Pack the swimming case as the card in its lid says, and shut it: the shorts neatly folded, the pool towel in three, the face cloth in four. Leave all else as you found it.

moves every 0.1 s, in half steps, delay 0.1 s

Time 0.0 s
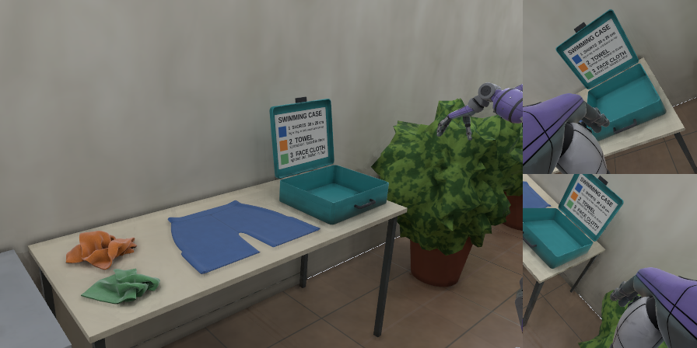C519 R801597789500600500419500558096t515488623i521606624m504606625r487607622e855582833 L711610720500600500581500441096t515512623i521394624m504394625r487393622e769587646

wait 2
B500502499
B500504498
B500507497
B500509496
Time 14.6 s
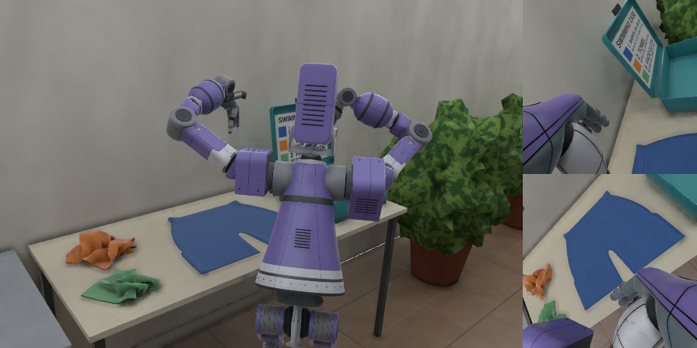C519 R543599658428526436487586550096t515488623i521606624m504606625r487607622e646597656 L477610729500600500483500401096t515512623i521394624m504394625r487393622e436587645

R462414530376538553500e515558510
R480416566367540549500e515558506
R495432606359542542500e513560505
R510460638353540537500e513560502
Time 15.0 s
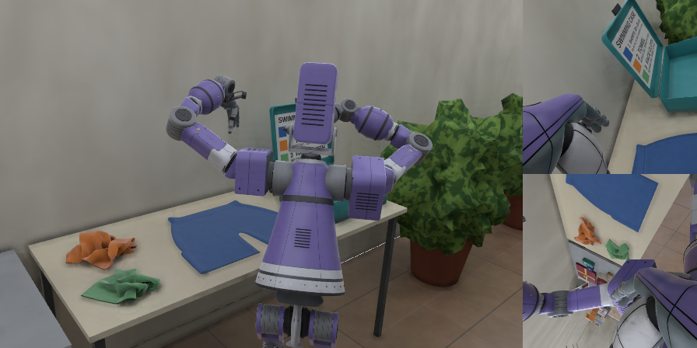C519 R535578668418449474456585473096t515488623i521606624m504606625r487607622e649608658 L477610729500600500483500401096t515512623i521394624m504394625r487393622e436586644

R524498668342540536500e514564498
R535542677342538532500e514556494
R539588673344538528500
R536614649358536522500
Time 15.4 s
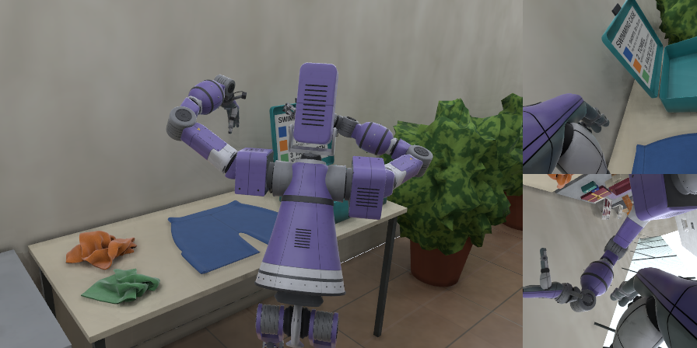C519 R541581706437453562427507432096t515488623i521606624m504606625r487607622e651620658 L477610729500600500483500401096t515512623i521394624m504394625r487393622e436587644

R534630623372536518500
R532638600381536513500
R531636572394536509500
R530636551401538505500
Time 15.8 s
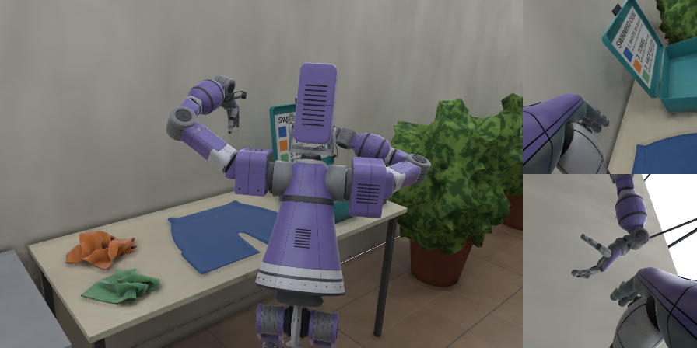C519 R549611732461522589417449476096t515488623i521606624m504606625r487607622e651628659 L477610729500600500483500401096t515512623i521394624m504394625r487393622e436587644

R528630528411536504500
R529626510416534502500
R528616494424534499500
R526604480429532498500e489516508
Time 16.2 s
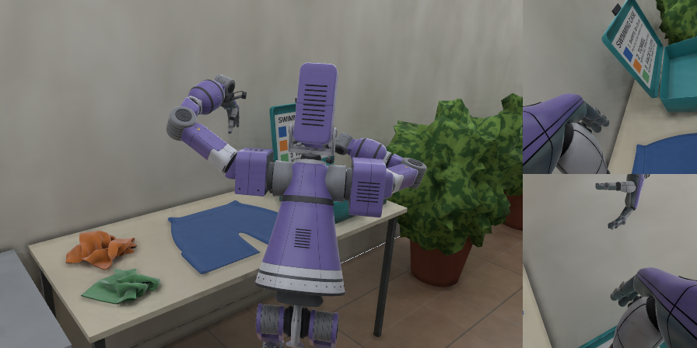C519 R556642736480574564420450533096t515488623i521606624m504606625r487607622e649632661 L477610729500600500483500401096t515512623i521394624m504394625r487393622e436587644

R525592473437530497500e489516508
R524582467442528495500e490514506
R522568466452524493500e490510506
R519556467459520492500e493508505
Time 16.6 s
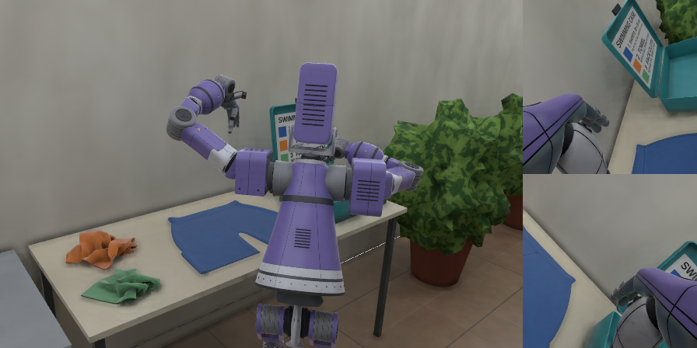C519 R562662729492596528430475567096t515488623i521606624m504606625r487607622e647636662 L477610729500600500483500401096t515512623i521394624m504394625r487393622e436587644

R516546468465516493500e493508505
R514534473471514494500e494506504
R511524479478510495500e494504504
R507516486487506495500
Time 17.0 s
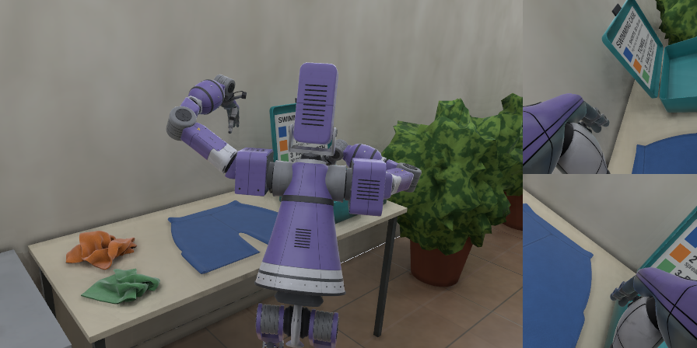C519 R566671721499600505438496578096t515488623i521606624m504606625r487607622e646638663 L477610729500600500483500401096t515512623i521394624m504394625r487393622e436586644

hold
R499502497498502499500
R498500499
hold
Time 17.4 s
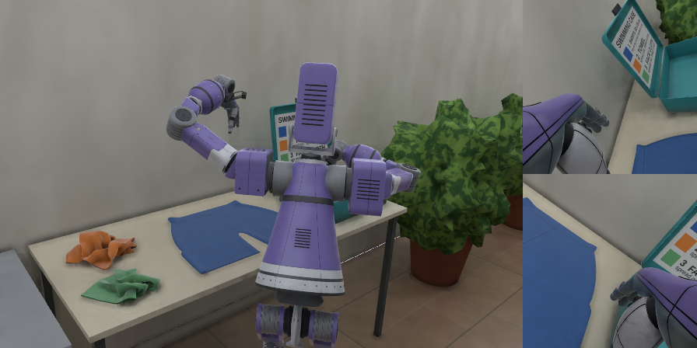C519 R566672720500600500440500580096t515488623i521606624m504606625r487607622e645638663 L477610729500600500483500401096t515512623i521394624m504394625r487393622e436586644

hold
L498500499
L488502501501496498500
L471506503500490496500
L448514505499482493500
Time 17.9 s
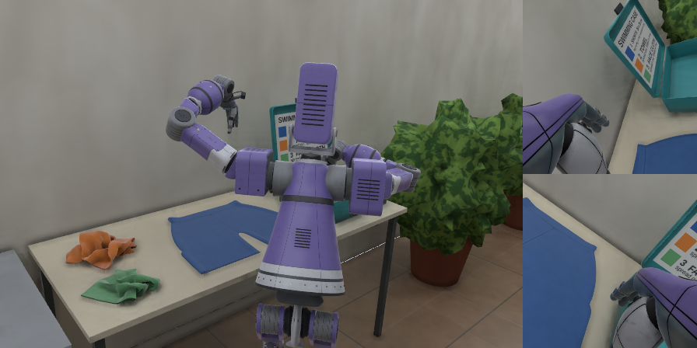C519 R566672720500600500440500580096t515488623i521606624m504606625r487607622e645638663 L475610729501600500485500401096t515512623i521394624m504394625r487393622e436587644

L427522506500476491500e478530482
L412532504499470488500e473540477
L400546503498464486500e471554478
L394564502496460482500e470566480
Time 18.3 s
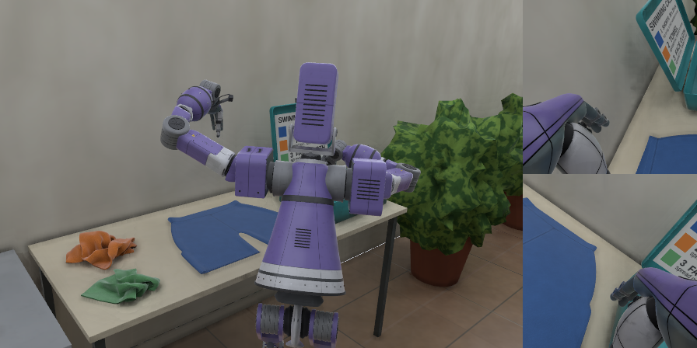C519 R566672720500600500440500580096t515488623i521606624m504606625r487607622e645638663 L459616730509600501505500400096t515512623i521394624m504394625r487393622e431594641

L398582502492458480500e472576488
L407604506490458479500e476586494
L427622510489462478500e483594503
L452636518484464478500e492600516
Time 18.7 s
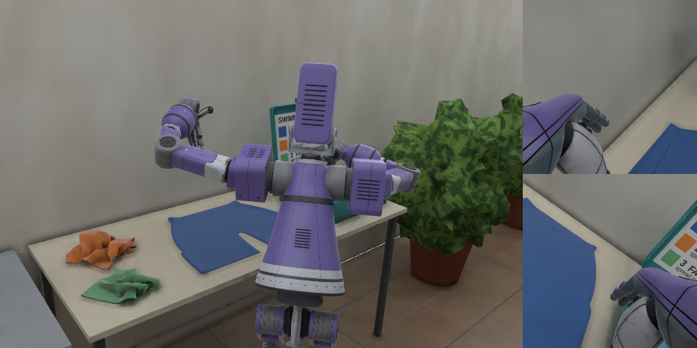C519 R566672720500600500440500580096t515488623i521606624m504606625r487607622e645638663 L439635731525597500534492406096t515512623i521394624m504394625r487393622e425610638

L484644528483468480500
L509644539481474484500e517598549
L527642557483478489500e532600568
L540624575487482495500e547586583
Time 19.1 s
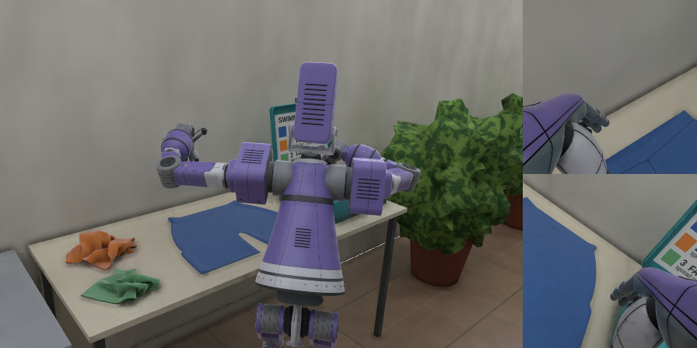C519 R566673720500600500440500580096t515488623i521606624m504606625r487607622e645638663 L437665737539592495551474418096t515512623i521394624m504394625r487393622e425632645

L556604585492486503500e558562588
L573586589493492510500e569546594
L589562590494498515500e577528596
R502500501 L591534585499500520500e579510588
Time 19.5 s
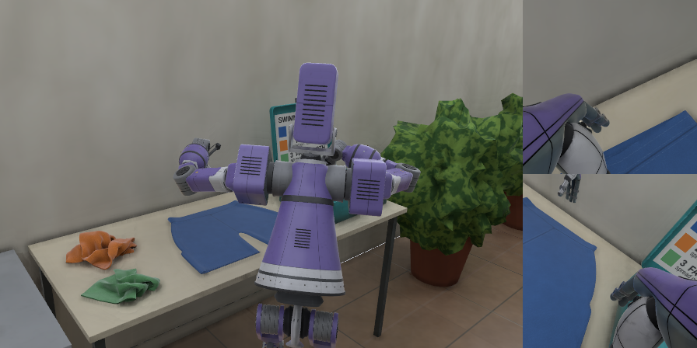C519 R566673720500600500440500580096t515488623i521606624m504606625r487607622e645638663 L451686755537592491558469425096t515512623i521394624m504394625r487393622e438647664

L593510581503502524500e581496582
L585490575506504528500e578482571
L579474570508506529500e577474564
L565464558510504528500e567472550
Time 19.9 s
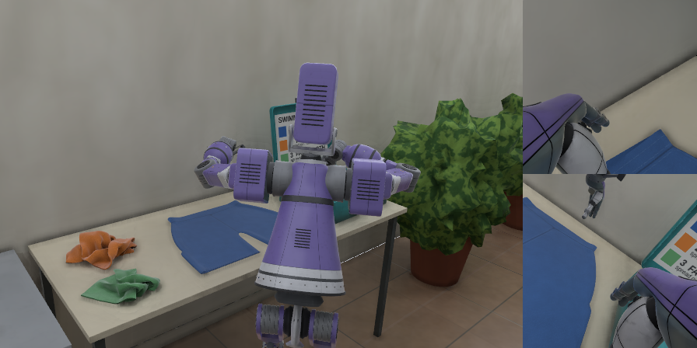C519 R566672720500600500440500580096t515488623i521606624m504606625r487607622e645638663 L469688772520598492561481423096t515512623i521394624m504394625r487393622e456646682

L559458548511504526500e559472539
L543462535510502521500e546476528
L529468526508502515500e533480519
L519480516506502510500
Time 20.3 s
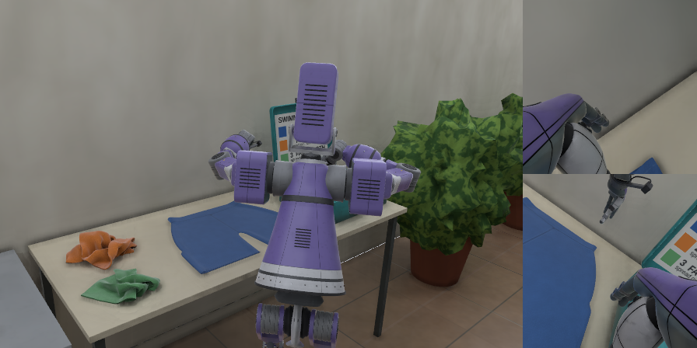C519 R566672720500600500440500580096t515488623i521606624m504606625r487607622e645638663 L479679782503600498561497421096t515512623i521394624m504394625r487393622e468640691

L507490508
hold
L500500500
hold
Rm500499500r500499500 Lm500501500r500501500
R500510500t500503501i500499501r500498500 L500508500t500497501i500502501r500503500
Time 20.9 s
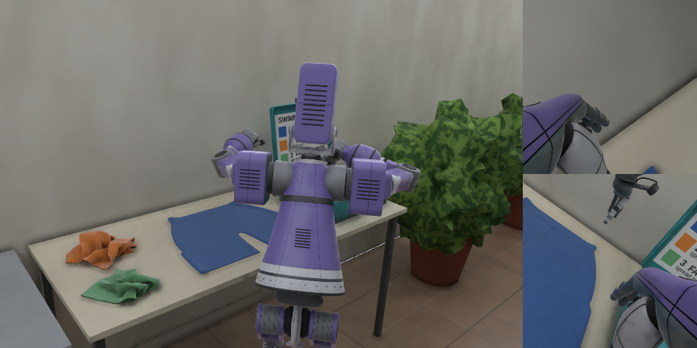C519 R566672720500600500440500580096t515488623i521606624m504606625r487607622e645638663 L481677784500600500560500420096t515512623i521394624m504394625r487393622e471638692

R499524502t500511503i500494502m500497501r500495500 L500522500t500489503i500506502m500503501r500505500
R499536502t500504501i500496501m500496500 L500532500t500496501i500504501m500504500
R499538502t500509502i500492502m500495500r500495500 L500534500t500490502i500506501m500505500r500504500
R499536502t500499500i500498500m500499500r500498500 L500532500t500501499i500500499m500501499
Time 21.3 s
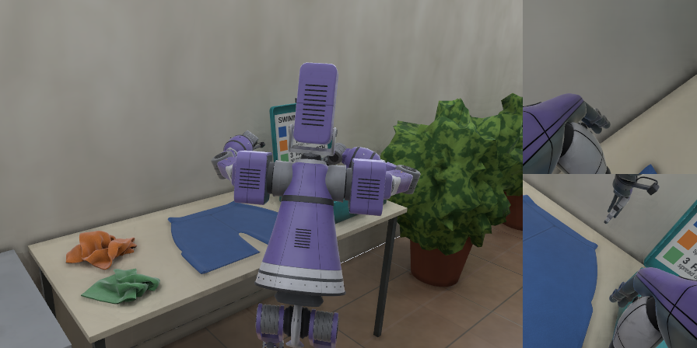C519 R566677720500600500440500580093t515495625i521602626m504604626r488602622e645640663 L481681784500600500560500420092t515505625i521399626m504396626r488398622e471640692

R499538502t500500499i500502499m500496500r500497500 L498532499t500500499i500499499m500504500r500503500
R499536502t500500499i500505498m500495500r500497500 L498532499t500501499i500496498m500505500r500503500
R501536503t500502499i500504498m500496500r500496500 L500530500t500498499i500497498r500503500
R498536504t500504500i500499498m500495500r500496500 L500532500t500496500i500501498m500505500r500504500
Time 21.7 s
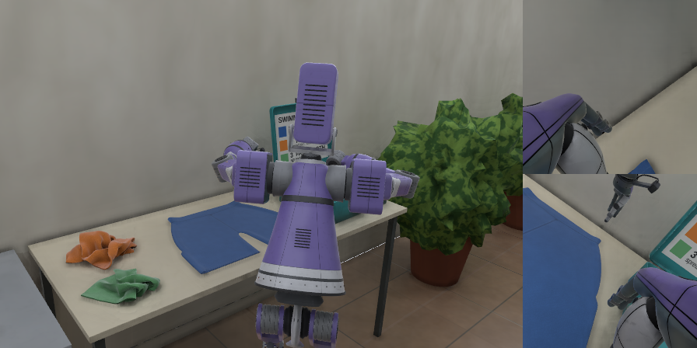C519 R566685721500600500440500580086t515496625i521595627m504599625r488599622e644645662 L481688784500600500560500420086t515504624i521405627m504401625r488401622e472643692

R499536502t500506501i500505499m500498500 L500532500t500491501i500497499m500502500
R499538502t500515501i500498500m500495500r500498500 L500532500t500497500i500494498m500502500
R501536503t500503500i500502499r500496500 L500532500t500497500i500499499m500504500r500504500
R499536502t500500499i500494499m500495500r500495500 L500532500t500498499i500507499m500505500r500505500
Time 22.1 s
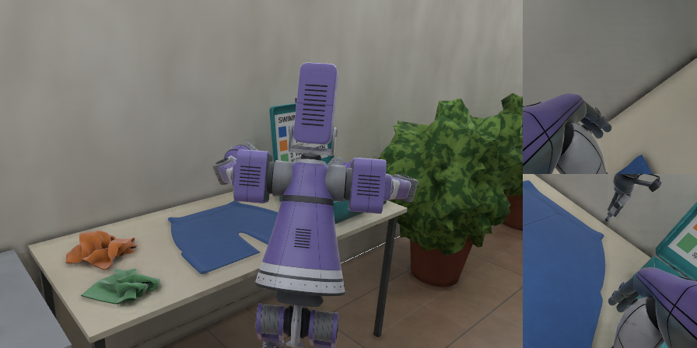C519 R566693721500600500440500580078t515503625i521598627m504595626r488595622e644649661 L481695784500600500560500420078t515497625i521402626m504405625r488405622e473646691

R499538502t500498499i500494499m500496500r500495500e497512496 L500532500t499500500i500508500m500501500r500503500
R499538502t500502499i500492499m500495500r500495500 L498532499t500489500i500502501m500503500r500503500
R498536504t500504500i500501500m500498500 L498532499t500497500i500501500m500503500r500503500
R499538502t500514499i500496500m500495499r500496500 L500532500t500496500i500504500m500505500r500505500
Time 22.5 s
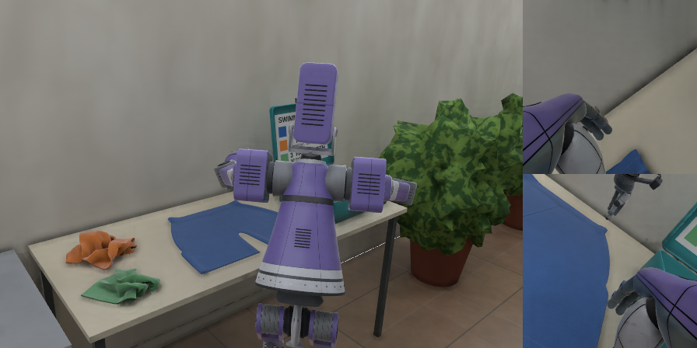C519 R566700722500600500440500580069t515505624i521589626m504589626r488589622e643652660 L481702784500600500560500420072t515495624i521408626m504409625r488409621e474649691

R499536502t500504500m500496500r500496500 L500532500t500499500i500508499m500505500r500505500
R501536503t500503500i500492500m500495500r500495500 L501532498t500496500i500509500m500505500r500505500
R501536503t500503500i501500500m500498500 L498532499i500503500m500505500r500504500
R499526502t501513499i500496500m500496500 L500524500t499500500m500501500r500503500
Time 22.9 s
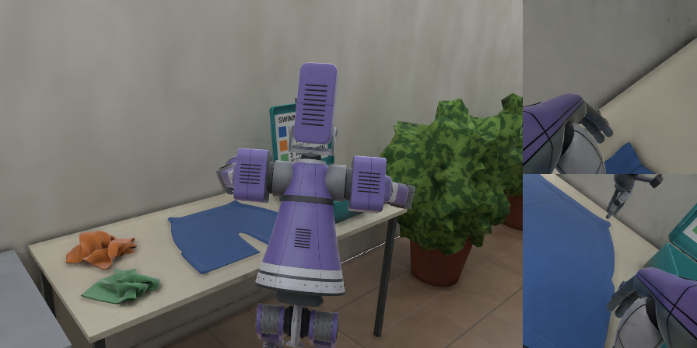C519 R566708722500600500440500580057t515513624i521585626m504584625r488584621e642656660 L481709783500600500560500420060t515490624i521415626m504415625r488415621e476652691

R499512502t500499500m500498500 Lt500492500i500504500m500503500
R500502500t500503500i500495500m500497500 Lt500499500i500502500m500501500
Rt499492501i500499500m500501500 Lt501495500m500502500
Rm500501500 Lt500503500i501500500
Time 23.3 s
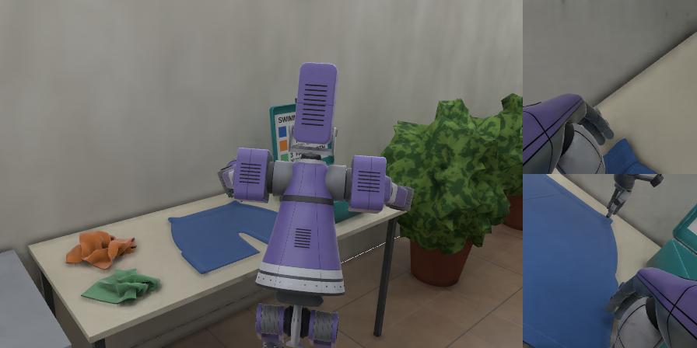C519 R566712722500600500440500580049t515517624i521581626m504581625r488582622e641657659 L481712783500600500560500420051t515485625i521419626m504418625r488418621e477653690

R499506502500498500500 L501506498500498500500
R499516502500496500500 L502516496
R498522504500496500500 L502522496500496500500
R498522504500496500500 L502522496500496500500
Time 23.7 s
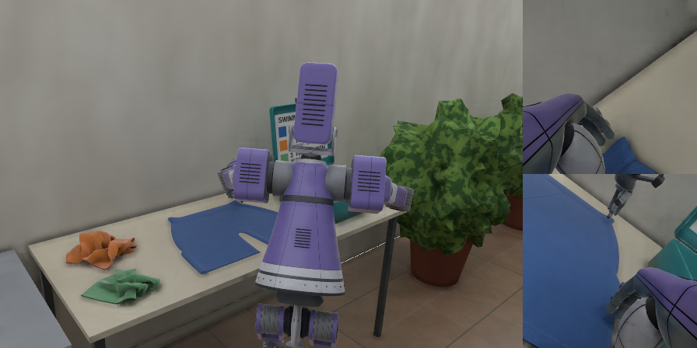C519 R566713723500600500439500579054t515513625i521581626m504582625r488582622e641658659 L481713783500600500561500421053t515487625i521418626m504419625r488418621e477653690

R499518502 L502518496500496500500
R500514500 L501514498
R500510500 L500510500
R500508500 L500508500
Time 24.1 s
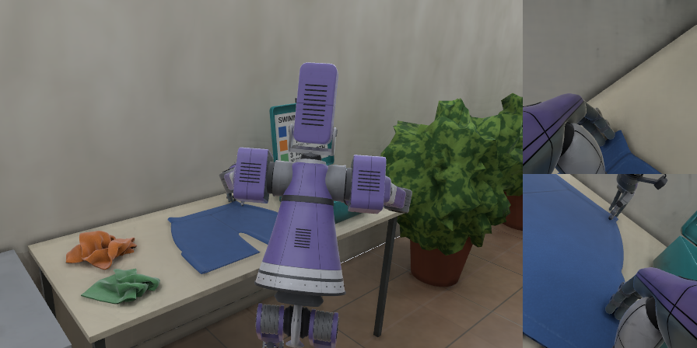C519 R565717723500600500437500578054t515513625i521581626m504582625r488582622e640660659 L481717782500600500563500422053t515487624i521419626m504419625r488418621e479655690

L500506500
R500502500
hold
Lm500499500
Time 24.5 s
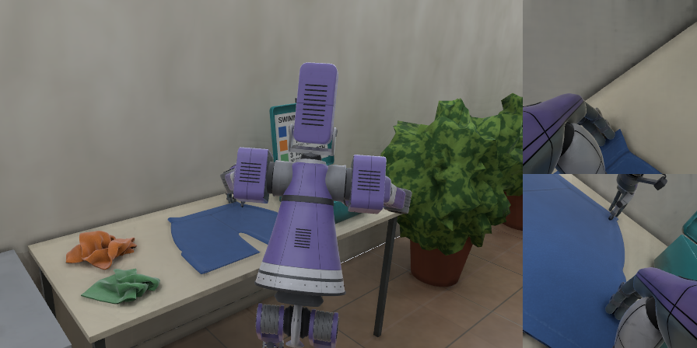C519 R565719723500600500437500578054t515513625i521581626m504582625r488582622e639660659 L481719782500600500563500422053t515487624i521419626m504419625r488418621e480655690

L500500500
R500502500 L500502500
R500504500 L500504500
R500506500 L500506500
hold
Rt501500499 Li499500499
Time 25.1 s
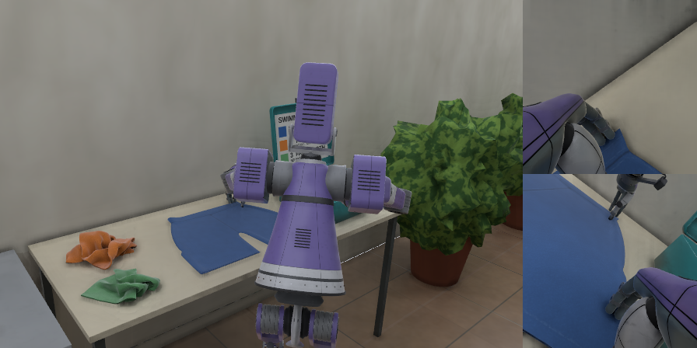C519 R565719723500600500437500578054t515512625i521581626m504582625r488582622e639660659 L481719782500600500563500422053t515487625i521419626m504419625r488418621e480655690

Ri500500499 Lm499499500
hold
R500504500502500501500
L501502498501500503500
R500502500501500503500t500505500i500498500m500499500r500495500 Lt500496499i500502500m500501500r500505500
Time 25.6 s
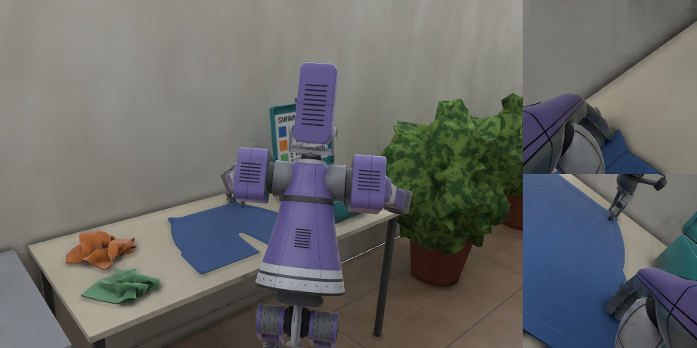C519 R565719723500600501437499578054t515512624i521581625m504581625r488582622e639661659 L481719782500600501563500422054t515487624i521418625m503419625r488418621e480655690

R499502502t501512499i500494500m500497499r500494500 L501502498502500501500t501487499i500507500m501503500r500506500
R498504504t502523497i500488499m500494499 L502502496t502477496i500513499m501507499e489498499
Rt503532492i500482497m500490498r500496500 Lt503468492i500519497m501510498r500504500e491496500
R498502504t502528492i500483497m500489499r500495500 L501502498t502472491i500518497m500511498r500505500
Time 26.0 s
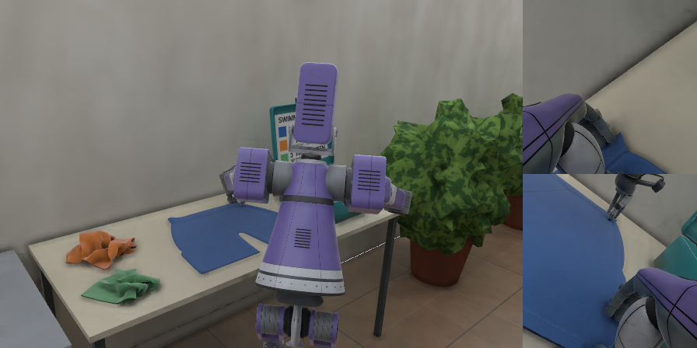C519 R565719724499600501437499578033t516527622i521573624m504577624r488576622e639661658 L481719782499600502563502422032t516472623i521427624m504423624r488423622e479656690

R498500504t501515496m500491499r500493500 L504502497t501488496i500510498m500509499r500508500
R496500503t499501501i500495500m500494500r500492500 L504500497t499502502i500503500m500506500r500509500
R496500503t499494504i500498501r500492500 L504500497t498524508i500490503m500499502r500502500
R498502504t499493504i500500501r500496500 L502500496m500496503r500498500
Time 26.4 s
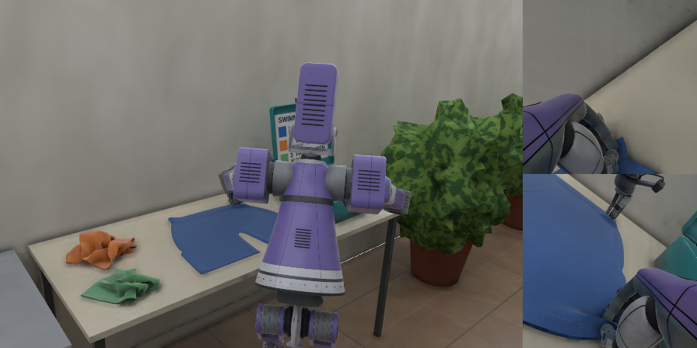C519 R564719724499600501437499578005t517544618i521561623m504567623r488568622e639661659 L482719781499600502563502422004t517456618i521440622m504433623r488432622e478656690

R498500504t499490504i500503501m500500501r500499500 L502500496t499515504i500494502m500499502r500499500
R496500503t498487504i500506502m500501502r500503500 L502502496t499506501i501497501
R496500503i500505502m500503502r500501500 Lt499502501i501498501m499500501r500501500
R498502504t499496502i500503501m500501501r500498500 L504502497t500500501m500501500r500504500
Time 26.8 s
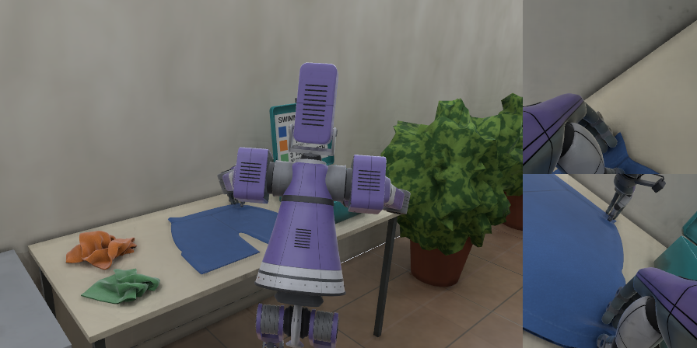C519 R564719725499600501437498578018t516533623i521565625m504567625r488567622e638661659 L482719781499600502563502422028t515475624i521432625m504431626r488431622e477656689

R498504504t500498501i500500501r500499500e499494506 L505504496t501487498i500506499m500504499r500505500
R498504504i500499500r500496500 Lt502475492i499513496m500508497r500505500
R498504504t501509498i500494499m500497499r500495500 L504504497t503468487i499519494m500511496r500504500
R498504504t502520494i500489497m500494498 L504502497m500509497r500503500
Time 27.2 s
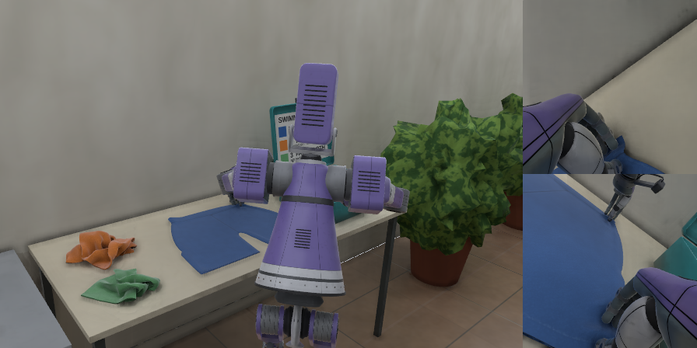C519 R563719725499600501437498578022t515529625i521565626m504568625r488564622e638660660 L483719780499600502563502422010t515461621i521437624m504436624r488436622e476656689

R498504504t503530488i499484494m500491497 L504502497t503483492
R498502504t503526488i499485494m500491497r500498500 Li499512496m500504499r500502500
R498502504t502520490m500493498r500498500 L504502497t503484493i499513496m500504499r500503500
R498502504m500493498 Li499514496m500505499
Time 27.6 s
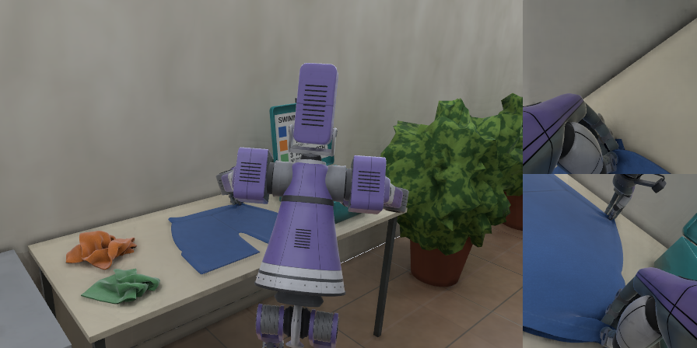C519 R563719726499600501437499578002t516543621i520558624m504562624r488560622e637660661 L484719779499600502563502422000t515455619i521440623m504441623r488439622e476657689

R498502504t503520490i500486495r500498500 L502502496t504483492i500515495r500503500
R495502504t503521490i500485495m500493498 L502502496t504482492i500516495m501506499
Rm500492497r500498500 L502502496r500503500
R498502504t503522489i499484494 Lt504481491i499516494m500506498
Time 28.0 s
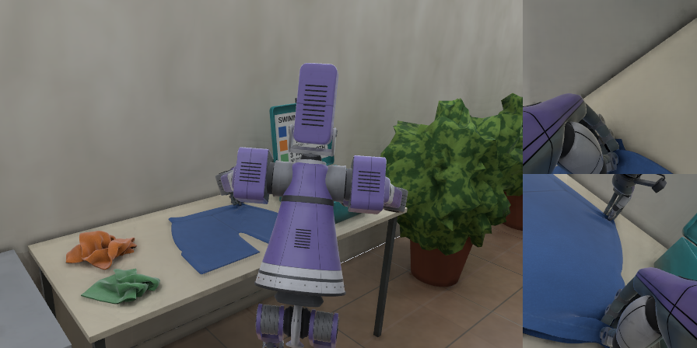C519 R562719727499600501437498578001t516543621i521558624m504561624r488558622e636660661 L484719779499600502563502422000t515455620i521440624m504443623r488442622e475657688

Rm501492497r500498500 L503504499t503480490i499517493m500507497r500503500
Ri500484493m501492497
R500502500
Rt503523489 Lt503479490m500506498
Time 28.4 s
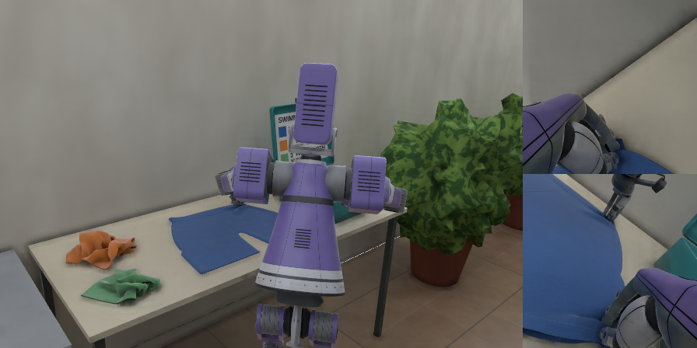C519 R562719727499600501437498578001t516543622i521558625m504560624r488556622e636660662 L484719778499600502563502422000t515455621i522440625m504444624r488445622e475657688

Rm500492497
hold
Rt502524488i498483493r500499500 Li498518493m501507497r500501500
Rm501491496 Lt503479489r500502500
Li498519493
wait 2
R500490500 L500498500t504478489m500507497
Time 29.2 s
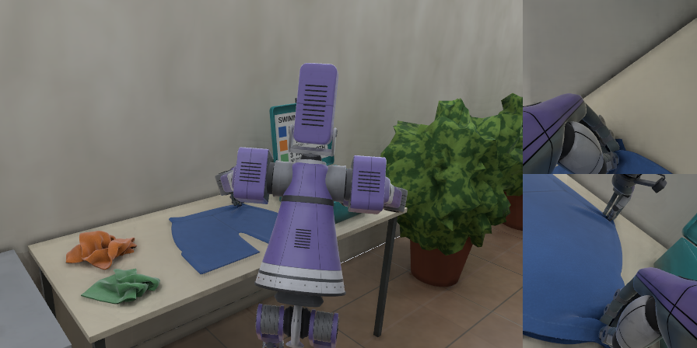C519 R562719727499600501437498578001t517544622i522558625m505560625r488555622e636660662 L484719778499600502563502422000t515455621i521440625m505444624r488446622e475657688

R500478500 L500492500
R497470501 L500488500i499519492
R496466500 L501484498t504477489r500501500
R496462498 L499482497
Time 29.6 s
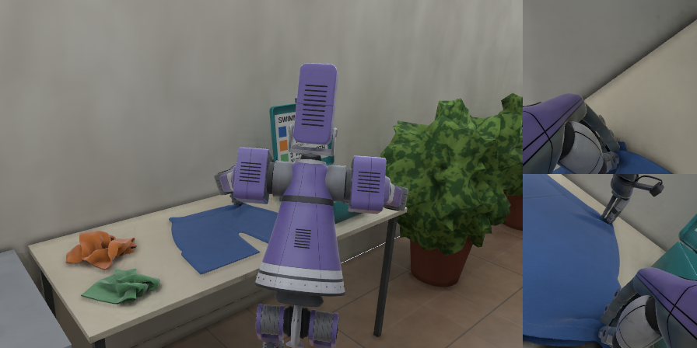C519 R562714727499600501437498578001t517544622i522558625m505560625r488555622e637659662 L484717778499600502563502422000t515455621i522440625m504444624r488446622e474656688

R496460498 L498482499
R495458497 L496480498t503477488i498520492m500508497
R491454495 L496478498r500501500
R490452493 L496478498
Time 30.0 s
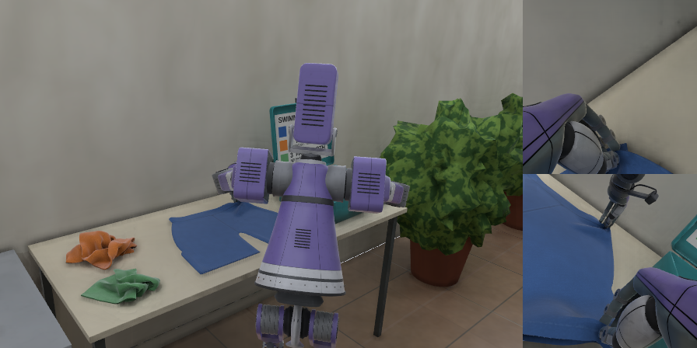C519 R561706726499600501437498578001t517544622i522558625m505560625r488555622e638655663 L484713778499600502563502422000t516455622i522440626m504445624r488447622e472655688

R488446492 L496478495i498521492
R485448490e501472512 L494478495m501508496
R481444488 L494476495t503476487r500501500
R480444485 L494474495
